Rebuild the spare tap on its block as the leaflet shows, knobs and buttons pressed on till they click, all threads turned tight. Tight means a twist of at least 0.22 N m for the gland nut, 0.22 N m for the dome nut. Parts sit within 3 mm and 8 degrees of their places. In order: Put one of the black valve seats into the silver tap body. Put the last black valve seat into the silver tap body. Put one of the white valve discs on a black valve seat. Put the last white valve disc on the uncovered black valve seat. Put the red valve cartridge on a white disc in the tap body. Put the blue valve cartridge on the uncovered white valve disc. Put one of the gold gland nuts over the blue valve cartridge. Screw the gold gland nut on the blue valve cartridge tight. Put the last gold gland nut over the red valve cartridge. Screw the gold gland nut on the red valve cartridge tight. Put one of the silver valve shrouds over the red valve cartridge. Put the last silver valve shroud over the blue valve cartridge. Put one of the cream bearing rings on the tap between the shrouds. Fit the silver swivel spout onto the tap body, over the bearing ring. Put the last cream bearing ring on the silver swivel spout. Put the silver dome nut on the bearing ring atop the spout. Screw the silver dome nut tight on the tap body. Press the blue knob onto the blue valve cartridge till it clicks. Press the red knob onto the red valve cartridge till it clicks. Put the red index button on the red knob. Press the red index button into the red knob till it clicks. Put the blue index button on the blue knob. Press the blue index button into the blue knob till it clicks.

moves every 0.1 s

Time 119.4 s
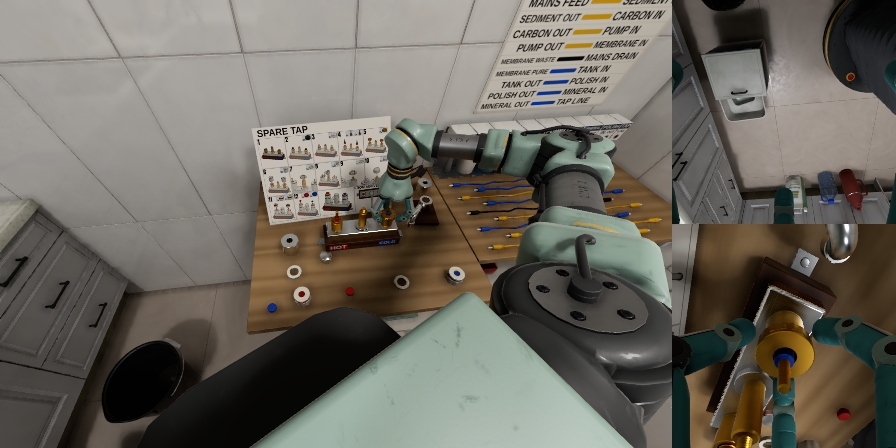C550 R540638374500600500514500401047t500468647i528516647m472516647e599566336 L378580249500600500585500552142t500582647i571459647m429459647e365541183 E468550

R500499499501421500500
R500499499501420500500
R500499499500421500500
R501498499500420500500
R501498499500421500500
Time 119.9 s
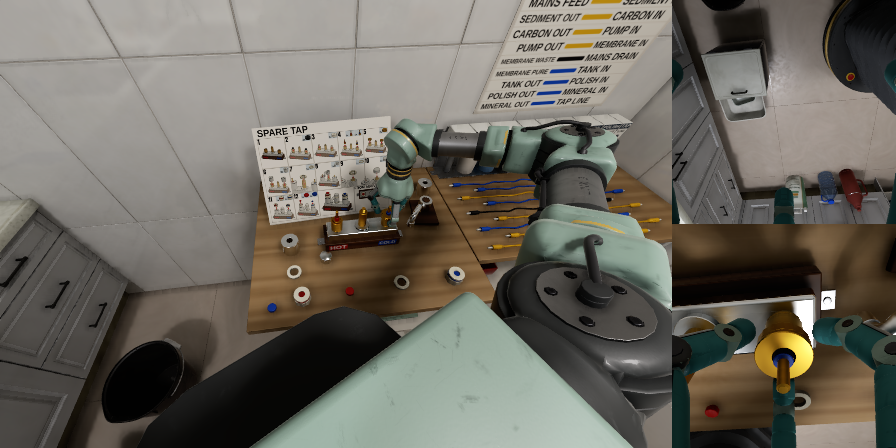C550 R540638374500600500593500462047t500468647i528516647m472516647e598564337 L378580249500600500585500552142t500582647i571459647m429459647e365541182 E468550

R500498499500420501500
R501499499500421500500
R500499499500420500500
R500499499500421500500e497493503
R500499499500420500500
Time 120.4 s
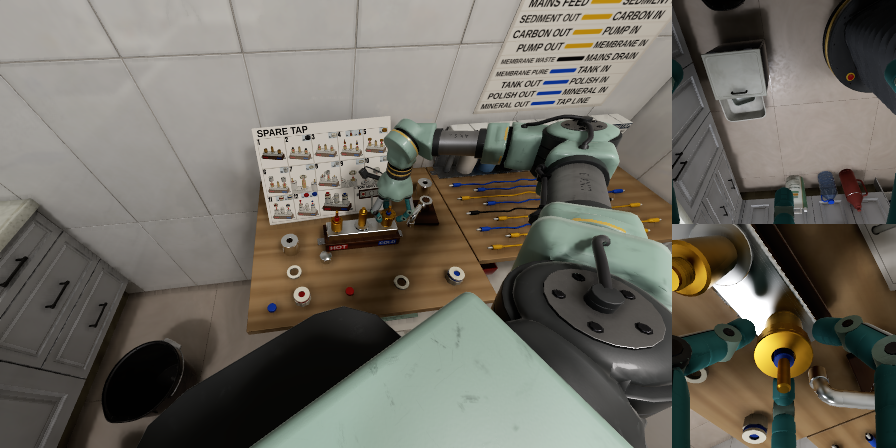C550 R540638374500600500579500561047t500468647i528516647m472516647e598562337 L378580249500600500585500552142t500582647i571459647m429459647e365541182 E468550

R500499499500421500500
R501499499500424500500
R501498499500444500500
R501498499500466500500
hold
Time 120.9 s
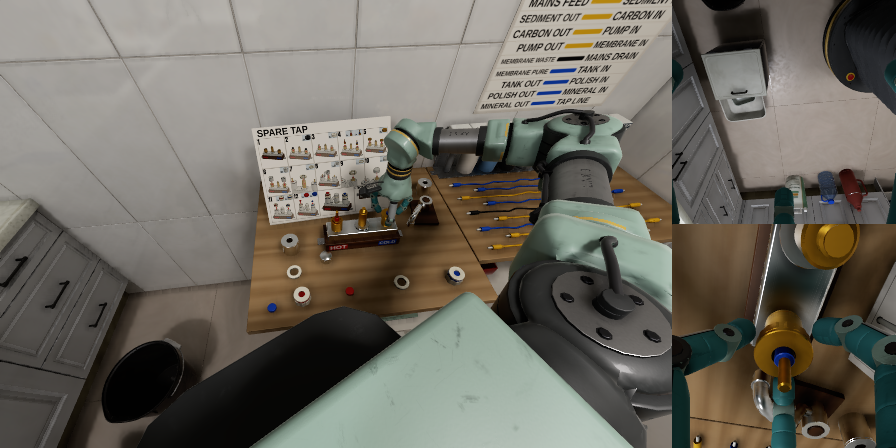C550 R540638374500600500512500599047t500468647i528516647m472516647e598559338 L378580249500600500585500552142t500582647i571459647m429459647e365541183 E468550

Rt500504500i496498500m504498500
Rt500505500i495497500
Rt500505500m504498500
Rt500505500i495497500m504498500
Rt500500499i499500500m504497500
Rt500504498i494497497m505497498
Rt500511496i486492494m512493495
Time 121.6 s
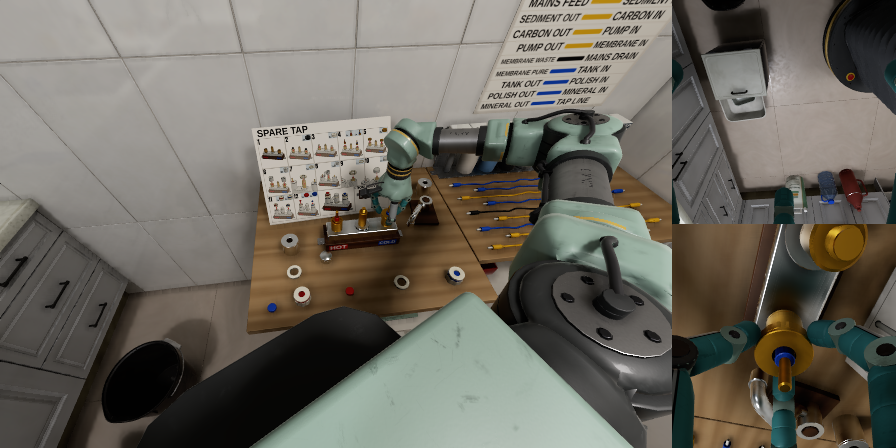C550 R540638374500600500510500600038t500473646i524513647m477513647e598559338 L378580249500600500585500552142t500582647i571459647m429459647e365541183 E468550

Rt500513496i484491493m515492493
R500499499500504500500
R500499499500523500500
R500499500500546500500
R500499500500565500500
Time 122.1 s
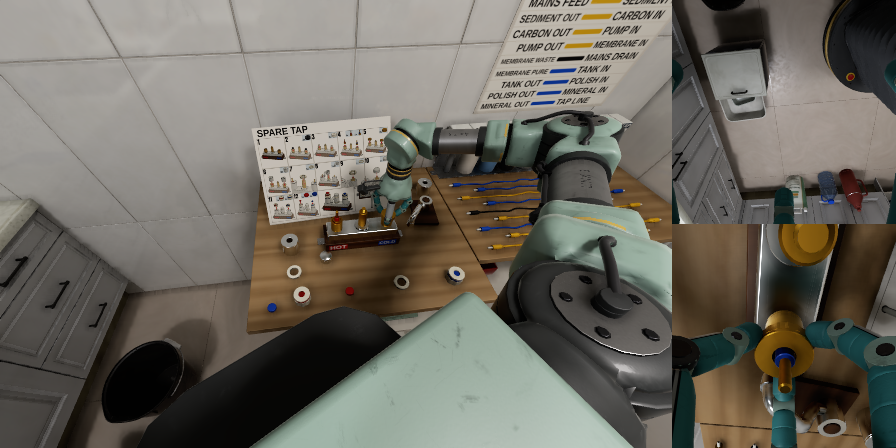C550 R540638374500600500535500594036t500474646i523513647m477513646e598560338 L378580249500600500585500552142t500582647i571459647m429459647e365541183 E468550

R500499500500574500500
R500499500500578500500e500502500
R500499500501579500500t500513495i483491492m516491492
R500499500501580500500t500515494i481490491m518489491
R500499500501580500500t500516493i479489489m520488489
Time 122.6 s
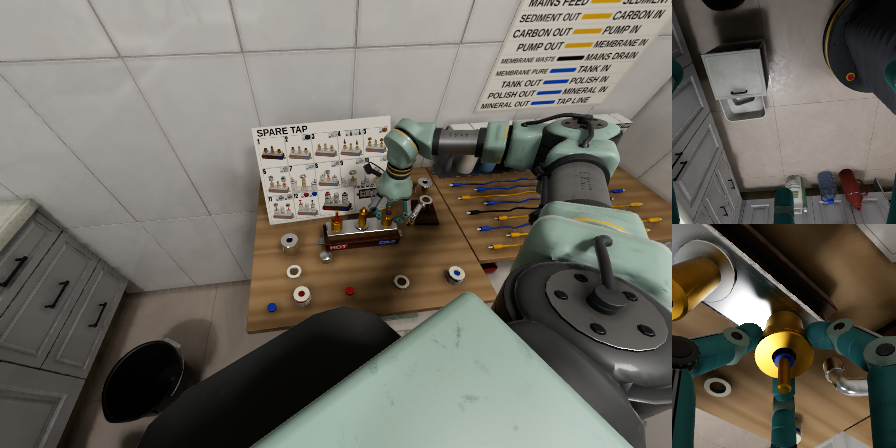C550 R540638374500600500598500519036t500474646i523513646m477513646e598561338 L378579249500600500585500552142t500582647i571459647m429459647e365541183 E468550

R501499499500580500500
R501498499500579500500
R501498499500579500500
R501498499500580500500
R501498499500580500500
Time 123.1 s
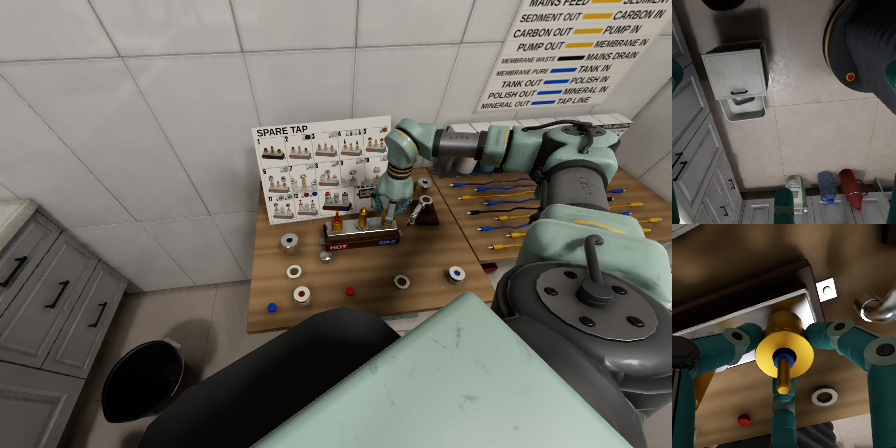C550 R540638374500600500566500425035t500475646i523513646m477513646e598564337 L378579249500600500585500552142t500582647i571459647m429459647e365541183 E468550

R500499499500580500500
R500499499500580500500
R500498499500580500500
R500498499500579500500
R500498499500579500500
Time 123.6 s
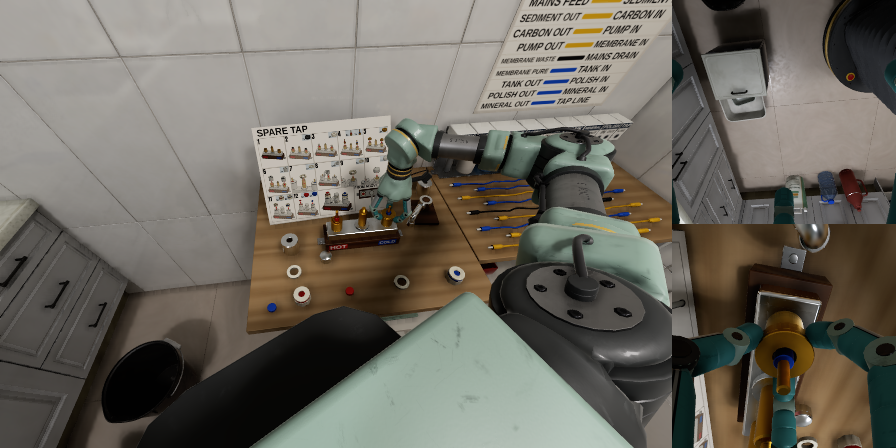C550 R540638374500600500468500405035t500475646i523513646m478513646e599567336 L378579249500600500585500552142t500582647i571459647m429459647e365541183 E468550

R500498499500579500500
R500498499500580500500
R500499499500580500500e498506500
R500499499500580500500
R500498499500580500500
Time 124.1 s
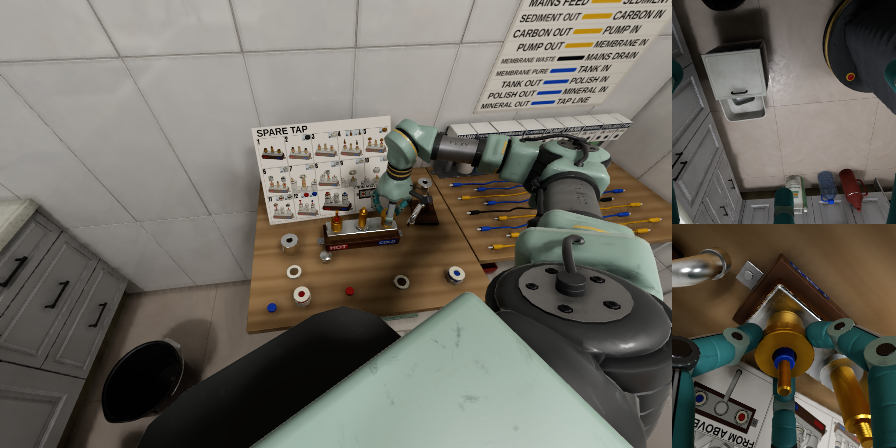C550 R540638374500600500402500480035t500475646i523513646m478513646e599569335 L378579249500600500585500552142t500582647i571459647m429459647e365541183 E468550

R500498499500576500500
R500498499500556500500
R500498499500534500500
Rt500511496i485492494m514493494
hold
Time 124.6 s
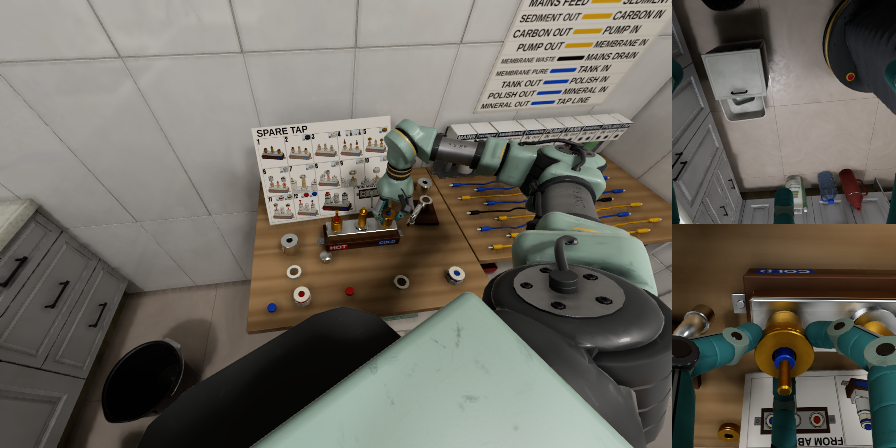C550 R540638374500600500408500538036t500474646i523512646m478513646e598572335 L378579249500600500585500552142t500582647i571459647m429459647e365541183 E468550

hold
Ri484493493m514492494
Rt500508497i488495495m510494496
Rt500503499i496498499m504498499
Rt500499500i501500500m499500500
Rt500498500i502501500m498501500
Rt500497500i503502500m497502500
Rt500497500i503502500
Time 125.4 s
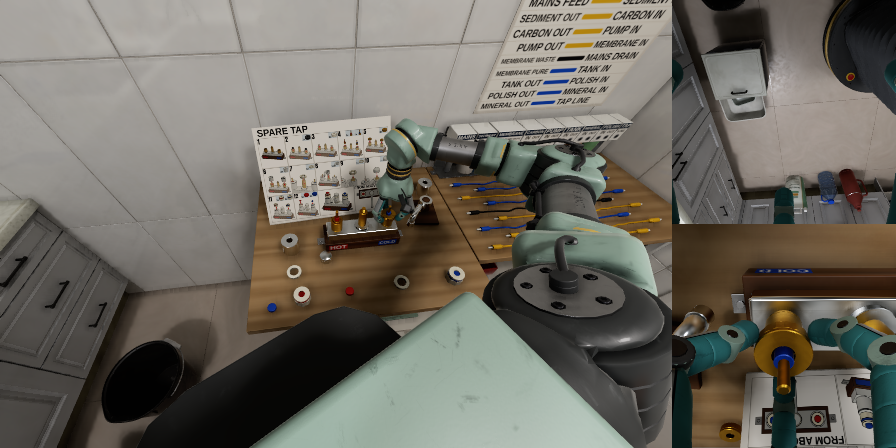C550 R540638374500600500408500539042t500471647i526514647m475515647e599572335 L378580249500600500585500552142t500582647i571459647m429459647e365541183 E468550

hold
Rm498501500
R501499500500496500500t500499500i501501500
R501499500500477500500
R501499499500454500500i500501500
R501499499500435500500
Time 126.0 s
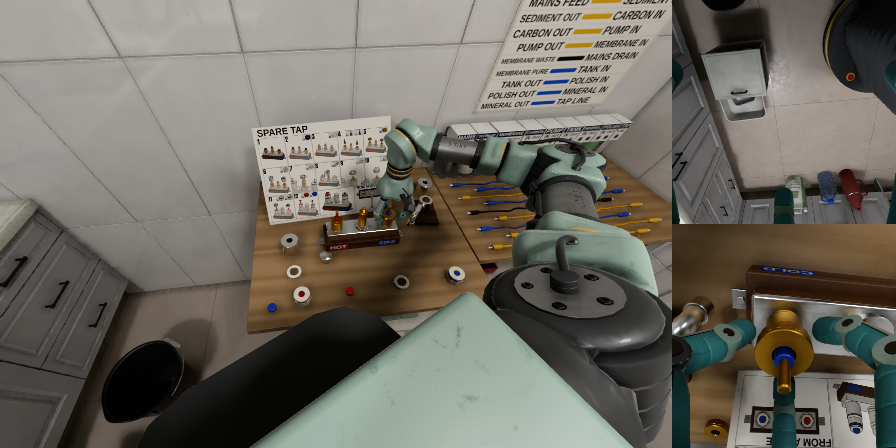C550 R540638374500600500403500523047t500469647i528515647m473516647e599571335 L378580249500600500585500552142t500582647i571459647m429459647e365541183 E468550

R500499499500425501500
R500499499500422500500
R500499499500421500500
R501498499500421500500
R500498499500421500500
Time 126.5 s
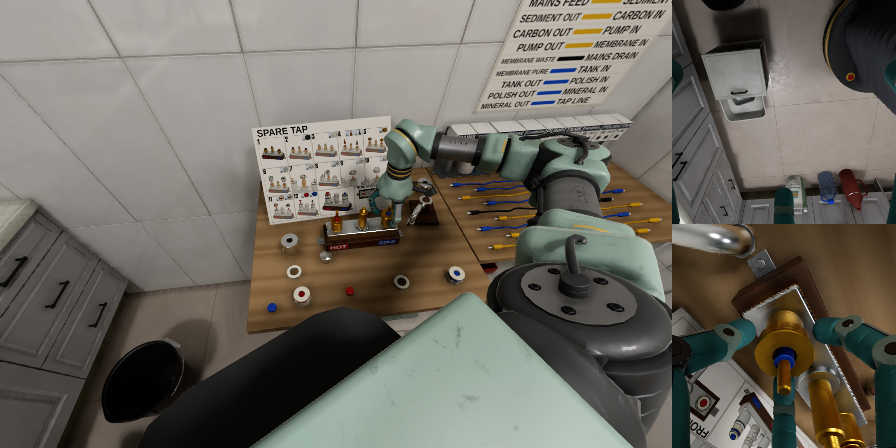C550 R540638374500600500428500430047t500468647i528516647m473516647e599568336 L378580249500600500585500552142t500582647i571459647m429459647e365541183 E468550

R500498499500421500500
R500499499500420500500
R501499499500420501500
R501499499500420501500
R501499499500421500500e498491503
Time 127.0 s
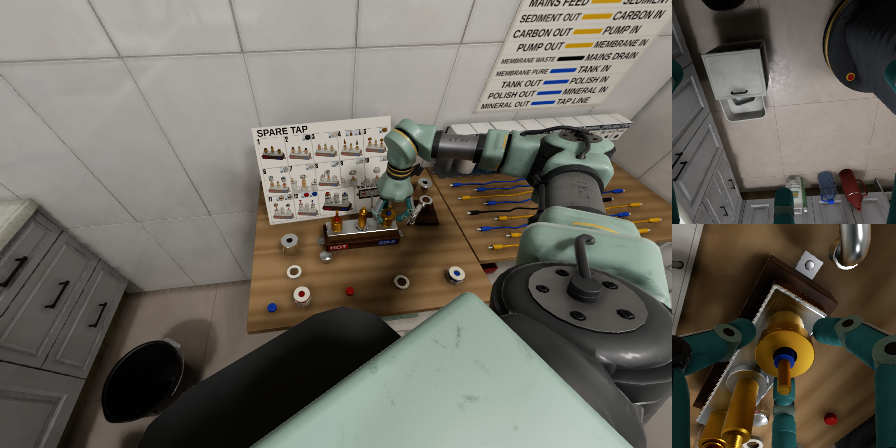C550 R540638374500600500525500403047t500468647i528516647m473516647e599566336 L378580249500600500585500552142t500582647i571459647m429459647e365541183 E468550

R501499499500421500500
R500498499500421500500
R500498499500420500500
R500498500500420501500
R501499499500420501500
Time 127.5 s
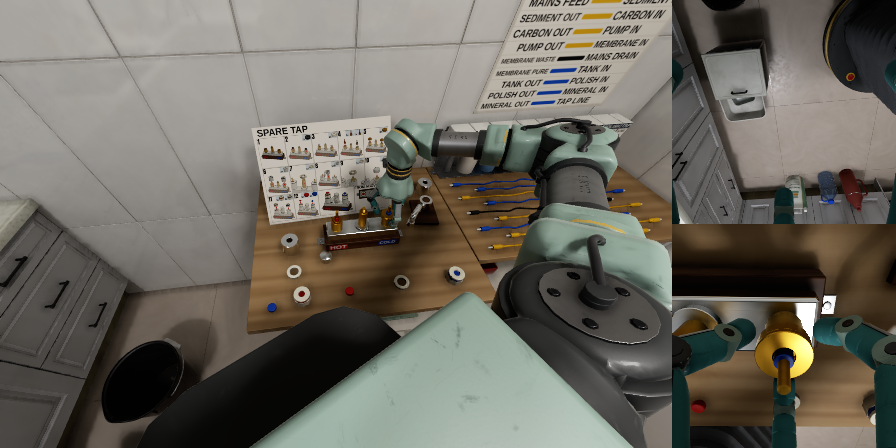C550 R540638374500600500596500472047t500468647i528516647m473516647e598563337 L378579249500600500585500552142t500582647i571459647m429459647e365541183 E468550

R501499499500421501500
R501499499501421500500
R501499499501421500500
R500499499500420500500
R500498499500420500500
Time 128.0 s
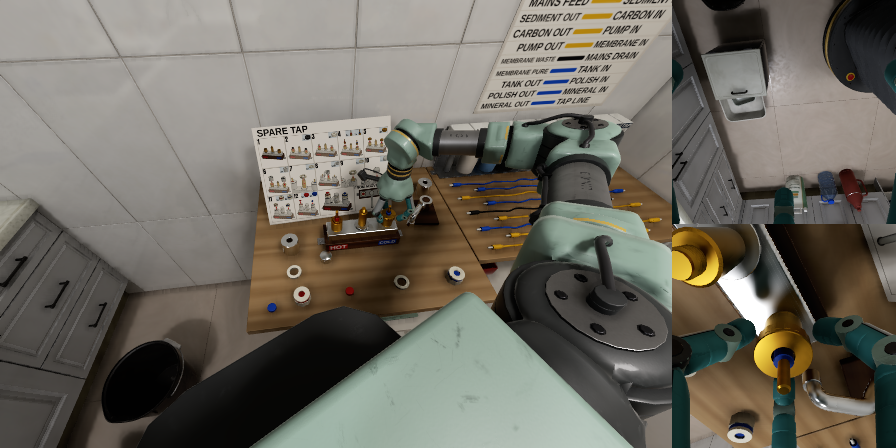C550 R540638374500600500572500569047t500468647i528516647m473516647e598561337 L378579249500600500585500552142t500582647i571459647m429459647e365541183 E468550

R500499499500424500500
R500498499500444500500
R501499499500467500500
hold
R501499499500495500500t500504500i495498500m504498500
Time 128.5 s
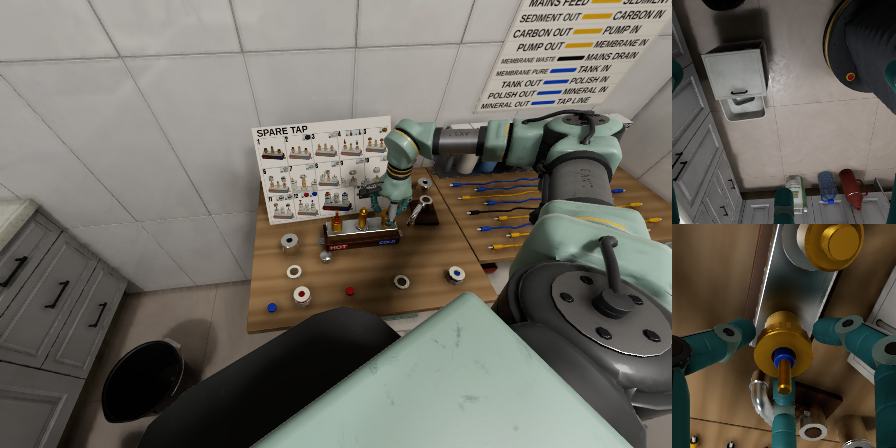C550 R540638374500600500511500599047t500468647i528516647m473516647e598560338 L378579249500600500585500552142t500582647i571459647m429459647e365541183 E468550

Rt500505500i495497500m504497500
Rt500505500i495497500m504497500
Rt500505500i495497500m504497500
Rt500500499i499499499m505497500
Rt500510496i487492494m512493495
Rt500520491i475485486m524486487
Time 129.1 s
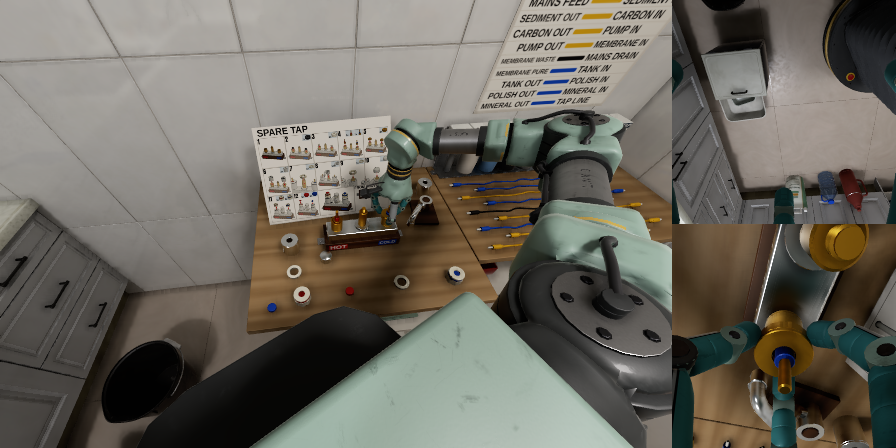C550 R540638374500600500510500599037t500473646i523513647m478513647e598559338 L378579249500600500585500552142t500582647i571459647m429459647e365541183 E468550

R500499499t500522491i473484485m525486485
R500498499500504500500t500519492i476486487m522487488
R500498499500523500500m522488488e496498503
R500498499500546500500
R500498499500565500500i476485487
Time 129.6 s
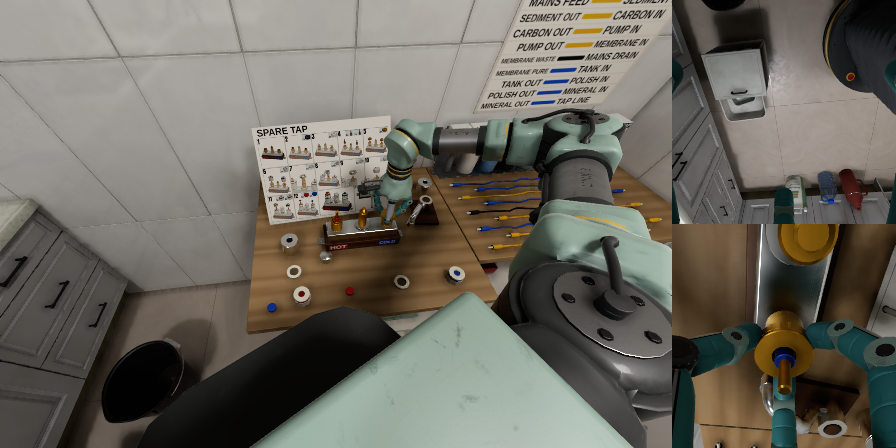C550 R540638374500600500535500594035t500474646i522513647m479513646e598559338 L378579249500600500585500552142t500582647i571459647m429459647e365541183 E468550

R500498499500574500500
R500498500500578500500
R500498500500579500500t500521490i473484484m525485485
R500498500500580500500t500524488i470482481m528483482
R500498500501580500500t500526487i468481479m530482480
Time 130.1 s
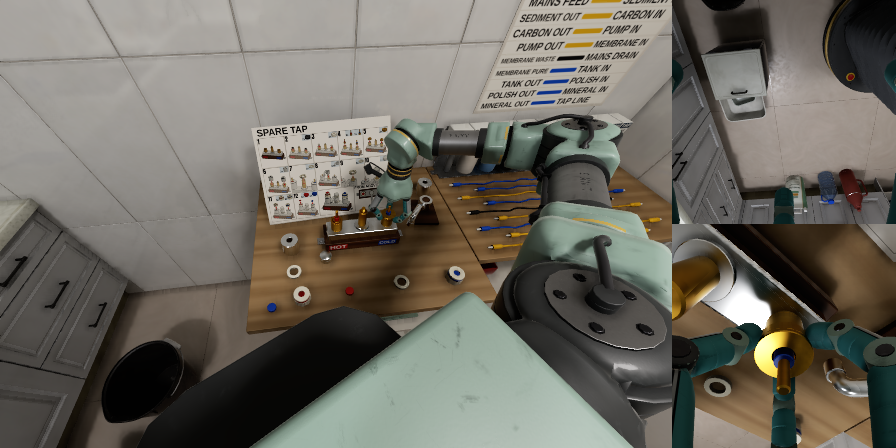C550 R540638374500600499598501519035t500474646i522513646m478512646e598561337 L378579249500600500585500552142t500582647i571459647m429459647e365541183 E468550

R500498500501580500500
R500498500500579499500m531482479
R500498500500579500500
R500498500500579500500
R500498500500580500500
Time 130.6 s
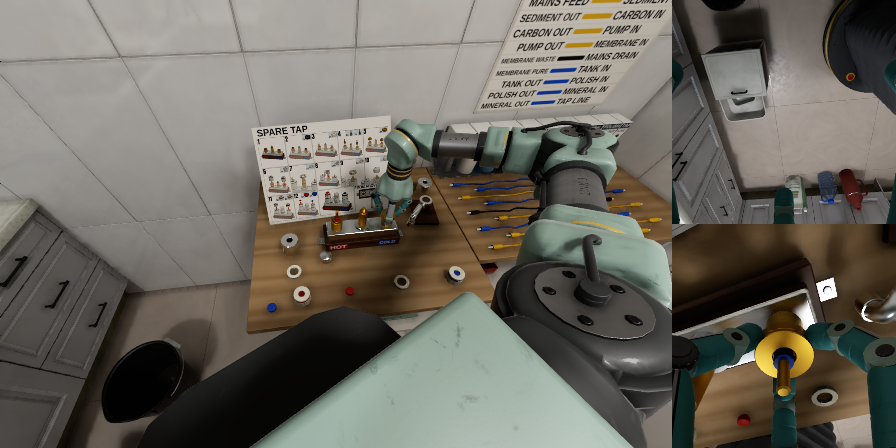C550 R540638374500600500566500425035t500475646i522513646m479513646e598564337 L378579249500600500585500552142t500582647i571459647m429459647e365541183 E468550

R501498500500580500500
R501498500500580500500
R501498500500580500500e499503500
R501498500500580499500
R501498500500580500500
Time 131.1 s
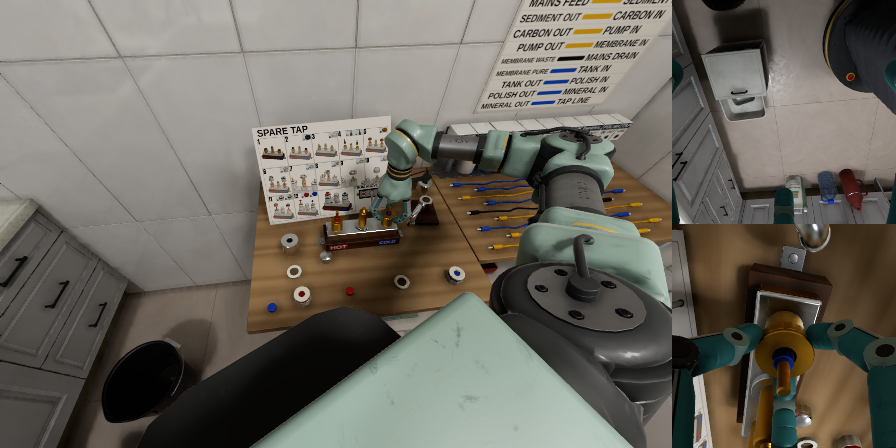C550 R540639374500600500468500405035t500475646i522514646m479513646e599566336 L378580249500600500585500552142t500582647i571459647m429459647e365541183 E468550

R501498499500580500500
R501498499500580500500i468479478
R501498499500579500500
R500498499500579500500
R500498499500579500500
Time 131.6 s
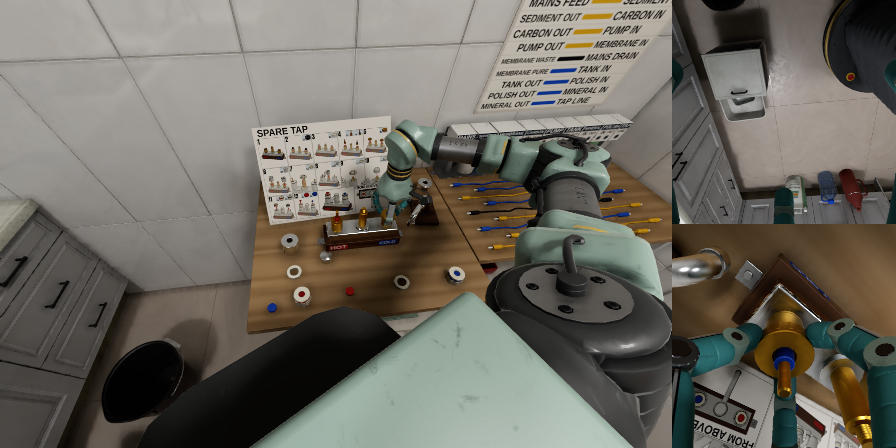C550 R540639374500600500402500479035t500475646i523512646m479513646e599569335 L378580249500600500585500552142t500582647i571459647m429459647e365541182 E468550

R500498499500576500500t500523489i471482482m527482482
R501498499500557500500t500518492i476486487m520485488
Rt500521491i472485485m522483486
R500498498500515500500t500524489i468485481m524480483
Rt500526487i464485478m526477480
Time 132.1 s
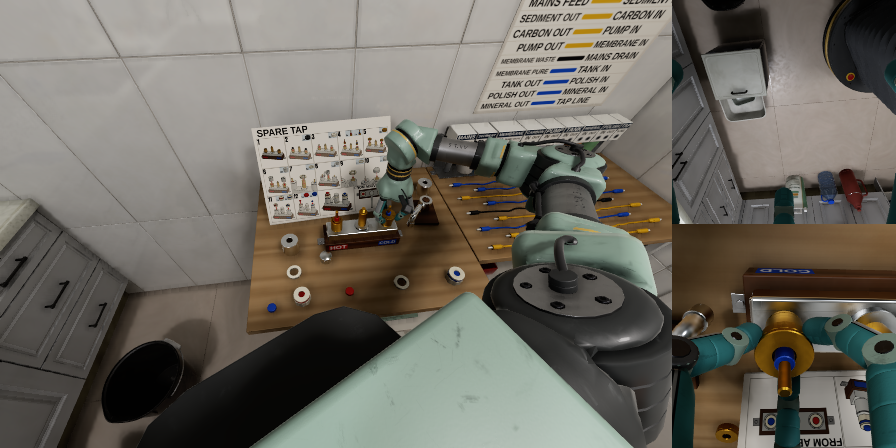C550 R540639374500600500407500538035t500474646i524509646m481516646e599572335 L378580249500600500585500552142t500582647i571459647m429459647e365541182 E468550

hold
R501498499500501500500i465487479m526475480
Rt500520491i474489486m522483486
Rt500507498i490496497m507493497
Rt500499500i501500500m499500500
Rt500498500i501501500m498500500
Rt500497500i502502500m497501500
Rt500496500i503502500m497501500
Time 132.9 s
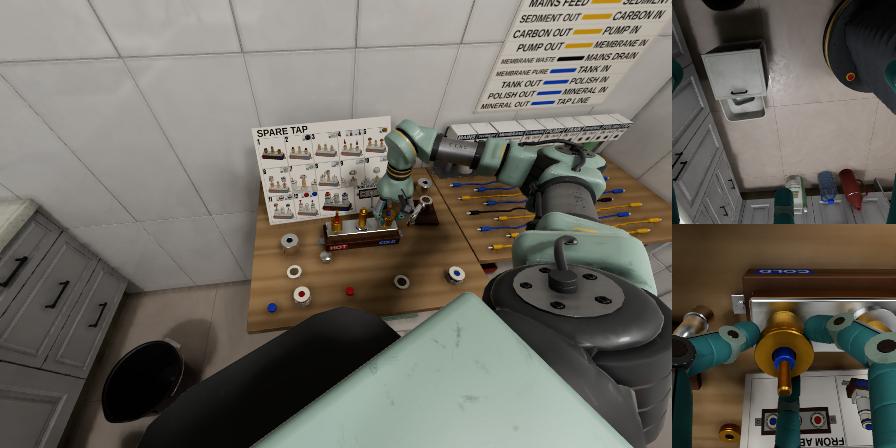C550 R540638374500600500408500539040t500472646i527510647m478517646e599572335 L378580249500600500585500552142t500582647i571459647m429459647e365541183 E468550

hold
Rt500499500i502502500m497501500
Rt500499500i501503500m497499500
Ri500504500m496499500
Rm497498500
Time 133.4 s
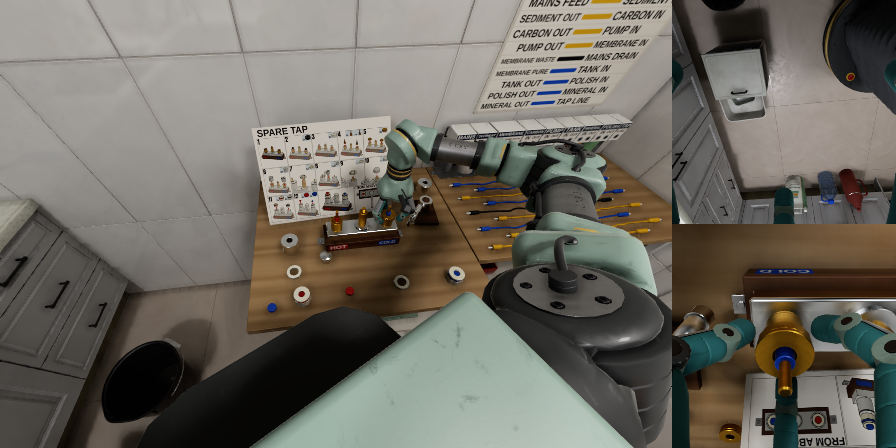C550 R540639374500600500408500539048t500468646i529515647m473517646e599572335 L378580249500600500585500552142t500582647i571459647m429459647e365541183 E468550

Ri499502500
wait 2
R500489499
R501479499t500497500i502502500m497501500
R507466501
R516458502
